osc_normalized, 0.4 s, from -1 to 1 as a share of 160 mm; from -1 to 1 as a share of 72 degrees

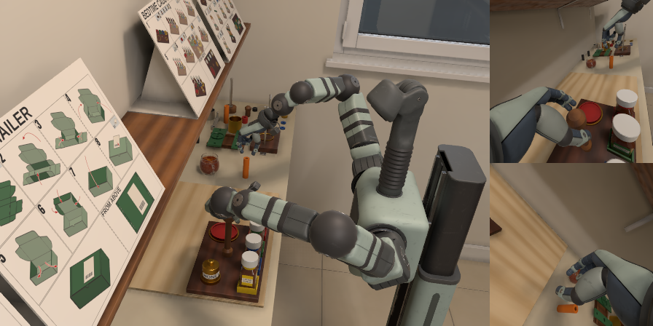R 462 -264 181, 0 0 -100, 99 -12 0, 14, tips 13 21 104, 13 58 105, 5 37 62, -8 34 55. L 467 71 166, -34 -43 -84, -79 62 1, 47, tips 12 -9 104, 20 -69 105, 6 -69 105, -8 -34 55. Base. Camera 320 1165 977, 9 -86 -51, -99 -14 6

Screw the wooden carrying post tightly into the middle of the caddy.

[-0.001, 0.000, 0.000, 0.000, 0.000, 0.000, 0.65, 0.000, 0.000, 0.000, 0.000, 0.000, 0.000, 0.000, 0.000, 0.000, 0.000, 0.000, 0.000, 0.001, -0.001, -0.002, 0.152, -0.048, 0.434, -0.19, 0.000, 0.000, 0.000, 0.000, 0.000, 0.000, 0.000, 0.000, 0.000, 0.000, 0.000, 0.000, 0.000, 0.000, 0.000]
